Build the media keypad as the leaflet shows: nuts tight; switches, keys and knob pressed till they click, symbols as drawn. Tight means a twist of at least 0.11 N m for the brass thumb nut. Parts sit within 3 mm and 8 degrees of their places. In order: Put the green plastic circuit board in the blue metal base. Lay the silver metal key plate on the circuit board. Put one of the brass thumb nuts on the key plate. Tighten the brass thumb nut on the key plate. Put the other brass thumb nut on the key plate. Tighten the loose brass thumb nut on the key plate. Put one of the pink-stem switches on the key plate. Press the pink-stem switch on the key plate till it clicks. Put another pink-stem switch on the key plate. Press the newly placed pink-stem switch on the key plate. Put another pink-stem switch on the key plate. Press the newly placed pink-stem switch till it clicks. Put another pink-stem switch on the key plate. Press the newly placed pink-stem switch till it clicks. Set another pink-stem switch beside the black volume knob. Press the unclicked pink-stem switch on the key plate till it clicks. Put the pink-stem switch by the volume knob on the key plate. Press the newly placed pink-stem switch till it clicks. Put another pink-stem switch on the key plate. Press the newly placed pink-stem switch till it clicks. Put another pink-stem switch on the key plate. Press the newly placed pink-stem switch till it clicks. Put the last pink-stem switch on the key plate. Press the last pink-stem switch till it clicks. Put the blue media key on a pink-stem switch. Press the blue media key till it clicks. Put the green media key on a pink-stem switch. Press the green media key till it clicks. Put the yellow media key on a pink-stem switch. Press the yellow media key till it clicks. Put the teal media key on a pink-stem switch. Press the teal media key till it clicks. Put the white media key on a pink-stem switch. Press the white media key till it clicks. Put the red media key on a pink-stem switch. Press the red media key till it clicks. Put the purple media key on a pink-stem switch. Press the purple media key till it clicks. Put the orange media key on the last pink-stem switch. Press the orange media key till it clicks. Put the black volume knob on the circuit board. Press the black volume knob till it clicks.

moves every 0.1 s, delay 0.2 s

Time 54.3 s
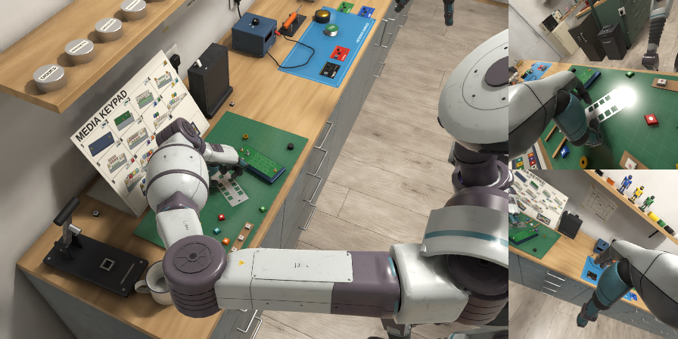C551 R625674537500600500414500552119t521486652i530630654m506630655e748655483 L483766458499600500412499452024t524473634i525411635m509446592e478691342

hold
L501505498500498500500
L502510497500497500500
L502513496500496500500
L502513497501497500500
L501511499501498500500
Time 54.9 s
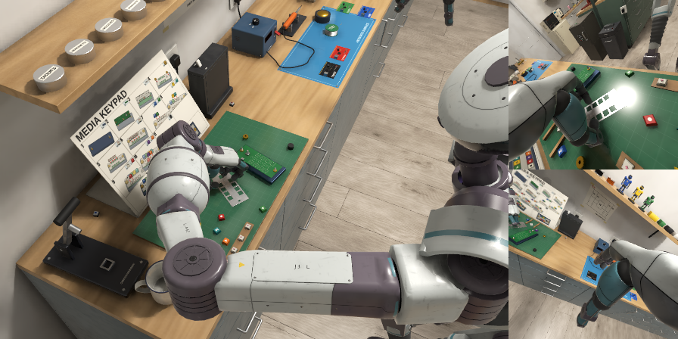C551 R625674537500600500414500552119t521486652i530630654m506630655e748655483 L483768458499600500413499450024t524473634i525411635m509446592e478692341

L500509500
L500509500e500501502
L500511499
L499511499i499499502
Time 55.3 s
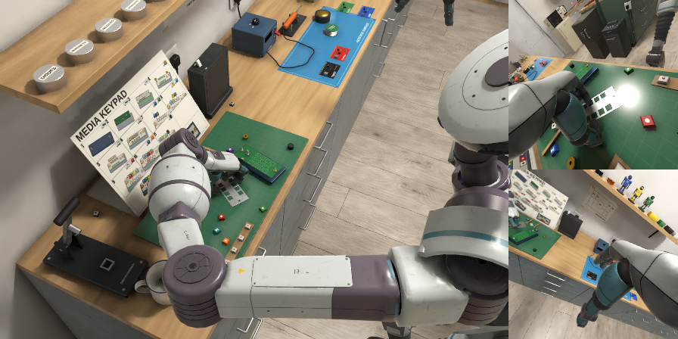C551 R625674537500600500414500552119t521486652i530630654m506630655e748655483 L484772457500600501415500447024t524473634i525412634m509446592e478695339

hold
Li499498503
hold
Lt500498500i499499503
Lt500495500i500503502
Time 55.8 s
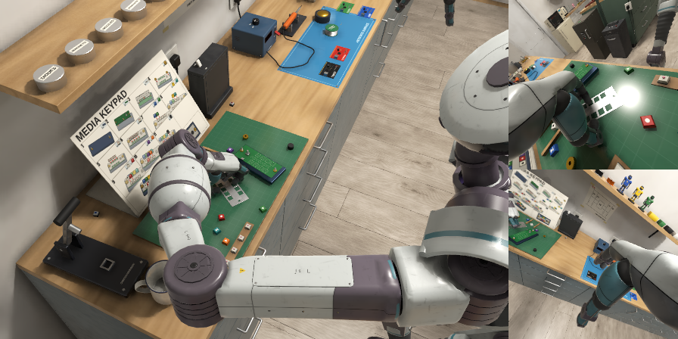C551 R625674536500600500414500552119t521486652i530630654m506630655e748655483 L484772457500600501415501447023t524472633i525411633m509446592e478695340

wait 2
Lt500501500i500503502
Li500504501
hold
Li500503502
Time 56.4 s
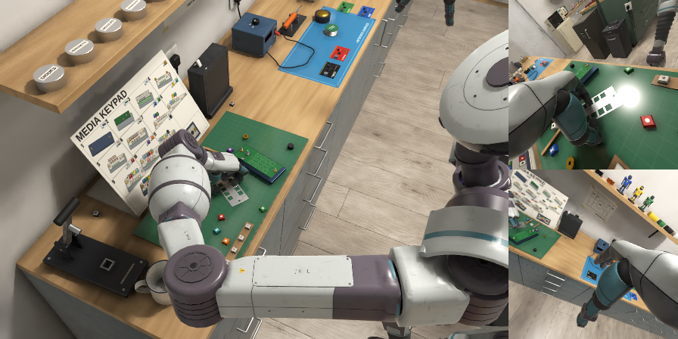C551 R625674536500600500414500552119t521486652i530630654m506630655e748655483 L484773457500600501415501447021t524471633i525413634m509446592e478695340

Li500503502
hold
Li500503502
hold
hold
Li500504501
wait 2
Lt500497499i500502500
Lt501493498i501506499m500500496
Lt501489498i501509498
Lm500500496
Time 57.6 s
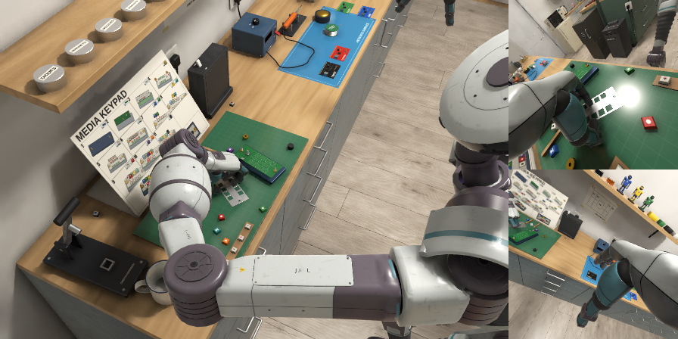C551 R625674537500600500414500552119t521486652i530630654m506630655e748655483 L484773457500600501415500447021t524471632i526415633m509446592e478694340

Lt501491498m500500496
Lm500500496
Li501510498m500500496
Lm500500496
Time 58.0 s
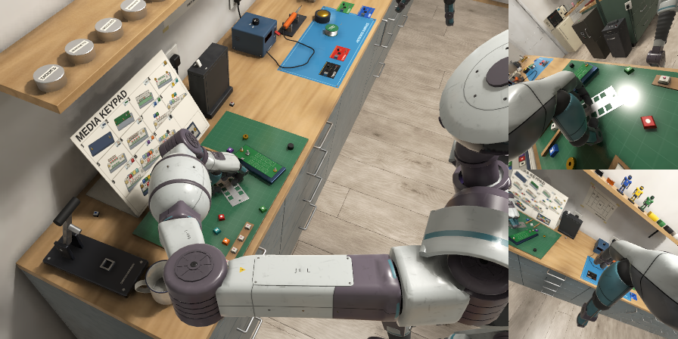C551 R625674537500600500414500552119t521486652i530630654m506630655e748655483 L484773457499600501415500447019t524470633i526415633m509446587e478694340

hold
Lm500500496
hold
L499507499
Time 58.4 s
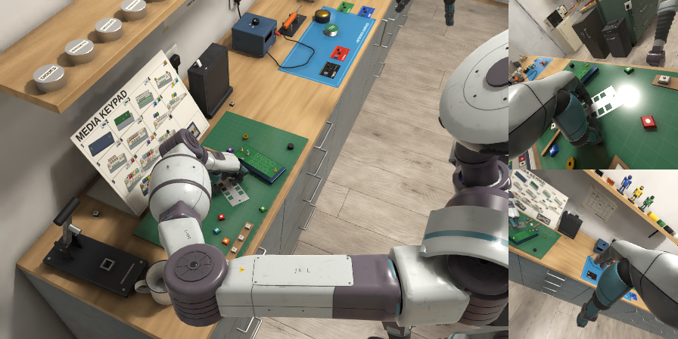C551 R625674537500600500414500552119t521486652i530630654m506630655e748655483 L484773457499600501415500447019t524470633i526415633m509445582e478694340

L499504499m500499498
L499500499
L499496499
L499487499t501490497i502511497
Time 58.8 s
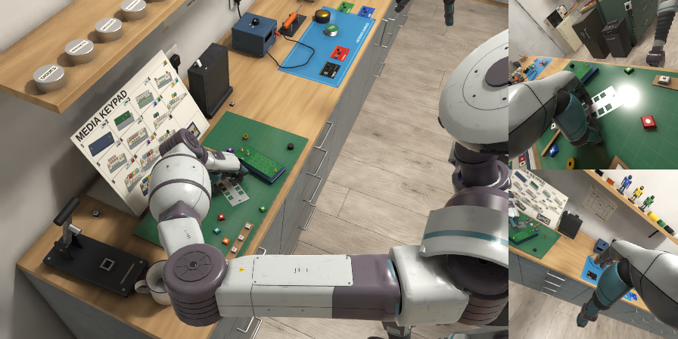C551 R625674537500600500414500552119t521486652i530630654m506630655e748655483 L484772457500600501415500447019t524469633i525415634m509445579e478694340

L500478500e499486498
L503471502
L507470506499498500500
L519479517500494500500e499486507
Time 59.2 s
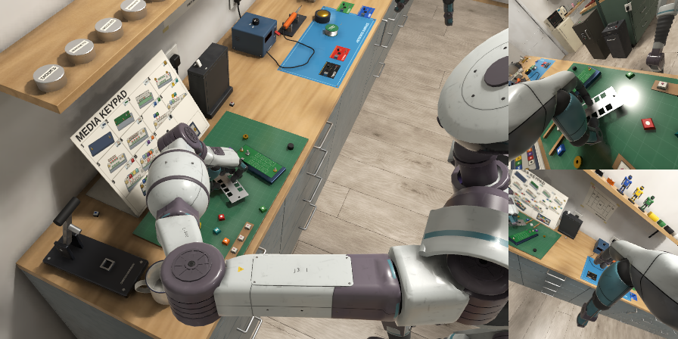C551 R624674537500600500414500552119t521486652i530630654m506630655e748655483 L484766457499600501415500447019t525470634i526416635m509444578e478691339

L530488529500489500500e500488513
L538496535500487500500e501491519
L540498537501487500500e501490522
L540501535501487500500e502490524
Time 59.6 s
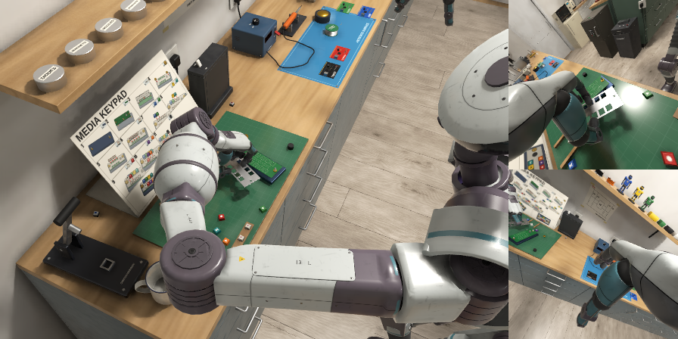C551 R625674537500600500414500552119t521486652i530630654m506630655e748655483 L493758466499600500422499438019t525470634i526416635m509444578e478685342

L536502532501488500500e503490524
L526501524502492501500
L516504514501495500500
L507503506
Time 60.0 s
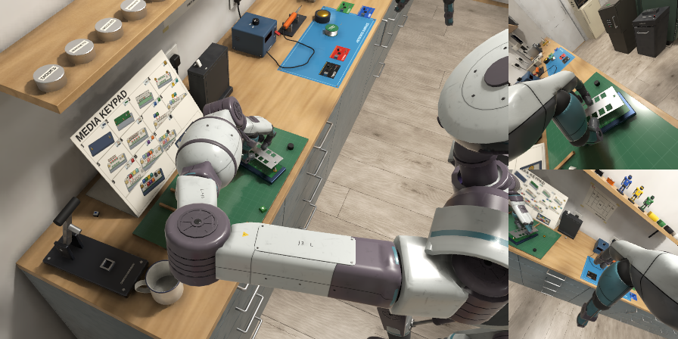C551 R625674537500600500414500552119t521486652i530630654m506630655e748655483 L509758480498600500434499425019t525470634i526416635m509444578e479680352

L502502502501499500500
hold
L500500500501500500500
hold
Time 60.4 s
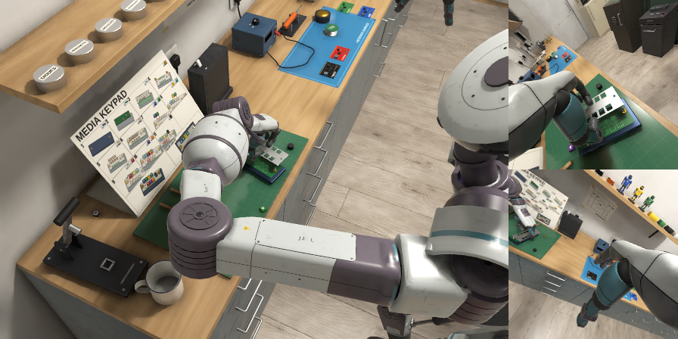C551 R624674537500600500414500551119t521486652i530630654m506630655e748655483 L512759483498600500437499423019t525470634i526416635m509444578e479679356

hold
hold
L496501494
L492502489
L490504488
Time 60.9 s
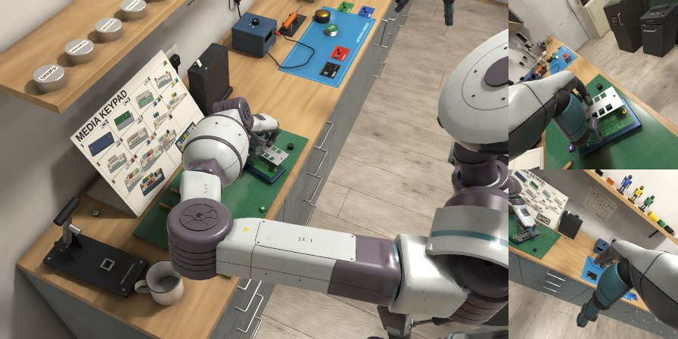C551 R625674537500600500414500552119t521486652i530630654m506630655e748655483 L512759483498600501437500423019t525470634i526416635m509444578e479680355

L492506490e499502491
L496505495
hold
hold
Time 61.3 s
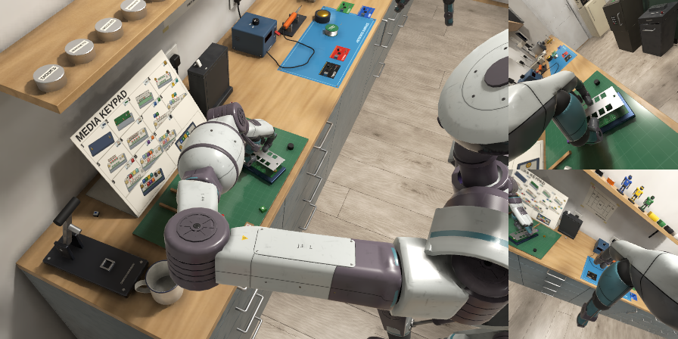C551 R625674537500600500414500552119t521486652i530630654m506630655e748655483 L508760478498600501437500423019t525470634i526416635m509444578e479681351

hold
hold
L500500499
hold
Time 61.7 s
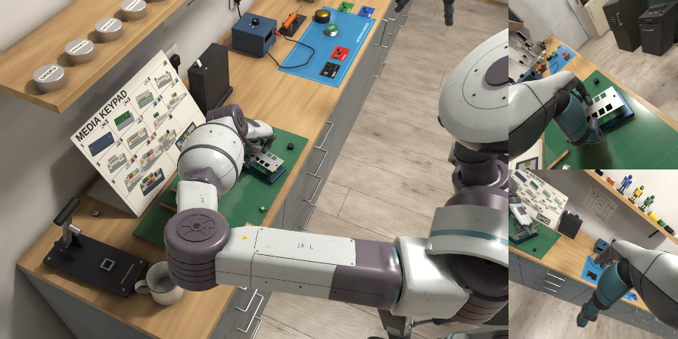C551 R625674537500600500414500552119t521486652i530630654m506630655e748654483 L508761478498600501437500423019t525470634i526416635m509444578e479681350

hold
hold
L500502500
L499504499501500500500
L499505499
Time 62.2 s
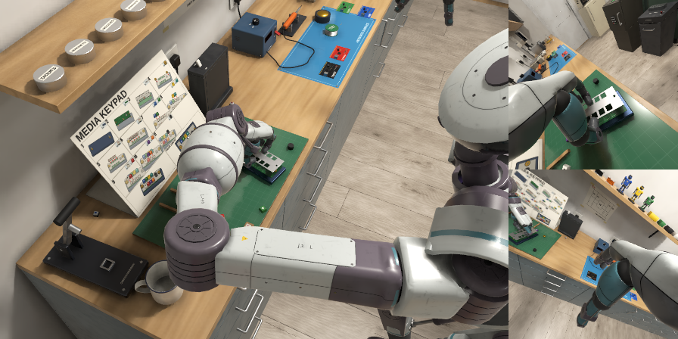C551 R625674537500600500414500552119t521486652i530630654m506630655e748654483 L508761478498600501437500423019t525470634i526416635m509444578e479681350

L500505500
L500505500
L500506500
L500508500
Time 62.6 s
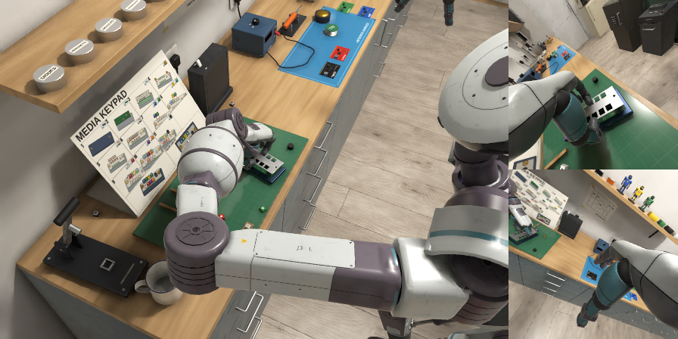C551 R625674537500600500414500552119t521486652i530630654m506630655e748654483 L508763478498600502437500423019t525470634i526416635m509444578e479682350

L500511500
hold
L500509500
Lt500496499i499498502m500500501
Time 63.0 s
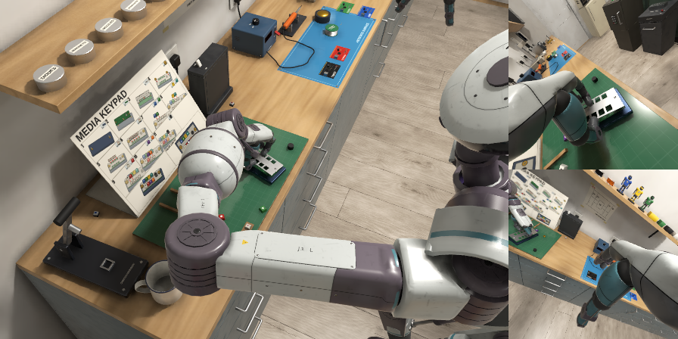C551 R625674536500600500414500552119t521486652i530630654m506630655e748654483 L508765477498600502437500423013t524467632i527423632m509444578e479683350

Lt500499500i499495503m500500503
Lm500501505
Lt500501500i499495503m500501505
hold
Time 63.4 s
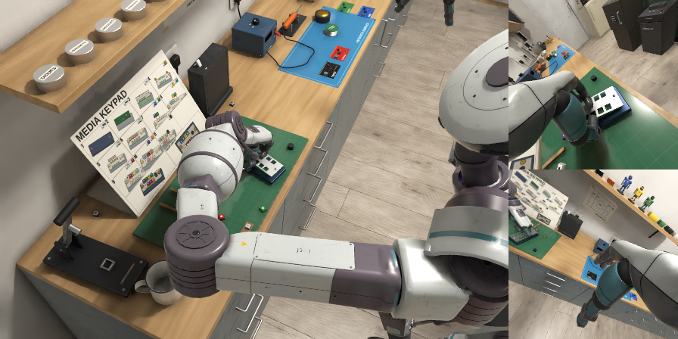C551 R625674536500600500414500551119t521486652i530630654m506630655e748654483 L507765477498600502437501423010t524465632i527425631m509445580e478684349

Lm500500503
hold
hold
L501501501
L501499501
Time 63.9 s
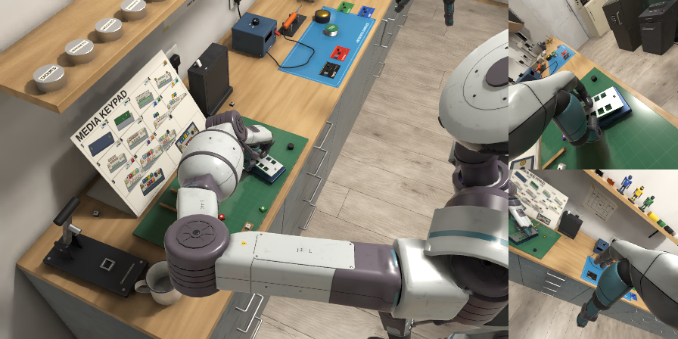C551 R625674536500600500414500552119t521486652i530630654m506630655e748654483 L508765477498600502437501423012t524466632i527423632m509445585e479684349

L501496502t500499500m500500501
L501493501e500492502
L501491501
L501491501t500497499i500502500
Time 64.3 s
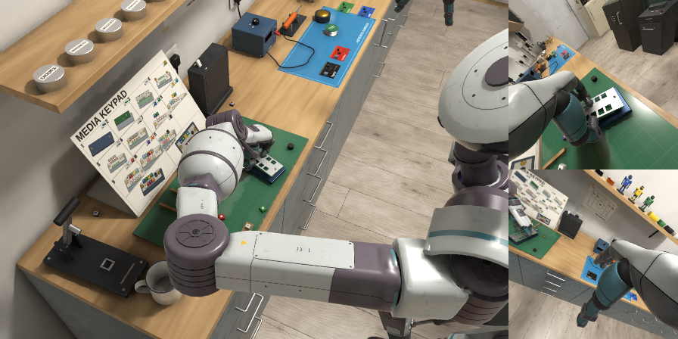C551 R625674537500600500414500552119t521486652i530630654m506630655e748655483 L508764477498600502437500423013t524467633i526421634m509445586e478684350

L500492501
L501493501t500497499i500502500
L504495505499499500500t500497500i500502500
L508498509499498500500t500497500i500503500m500500499
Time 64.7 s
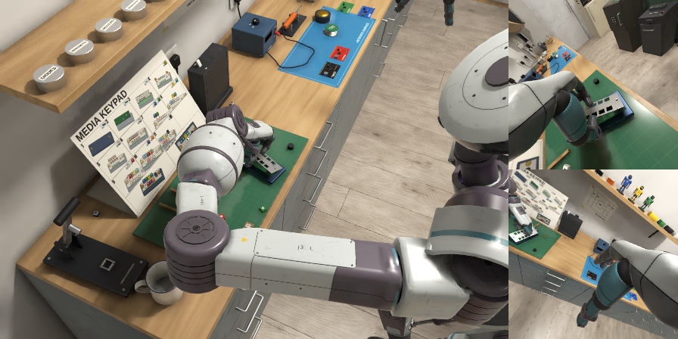C551 R625674537500600500414500552119t521486652i530630654m506630655e748655483 L508760478498600502437500423010t524464632i526422634m509445587e478681350

L509500511499497499500t500499501i500501501m500500506
L507501509t500497501i500503502
L503500504500499500500t499497501i500503501
L500500500t500496500i501504500
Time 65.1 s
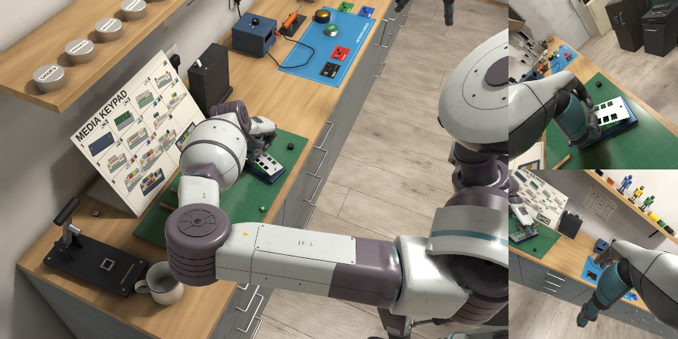C551 R625674537500600500414500552119t521486652i530630654m506630655e748654483 L511759481499600501439500421006t525462632i527424634m509446587e479680353

Lt500496500i501505500
Lt500496500i500505500
Lt500496500i500505500
Lt500496500i501505500
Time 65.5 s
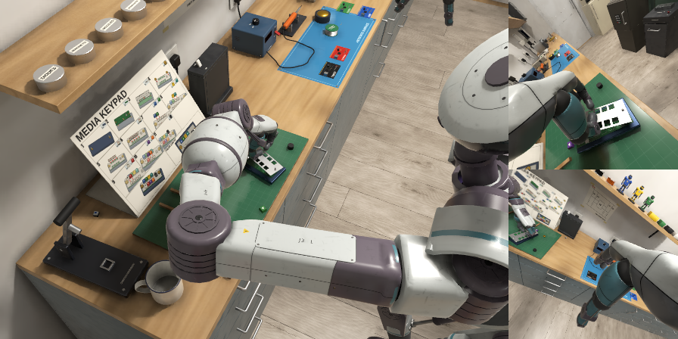C551 R625674537500600500414500552119t521486652i530630654m506630655e748655483 L511759482499600500439500420001t524458633i527428635m509445593e479680354

L500499500500499500500t500502500i499495500
L500494501500497500500t500505500i499491500
L499490503500492500500
L499492507500483500500
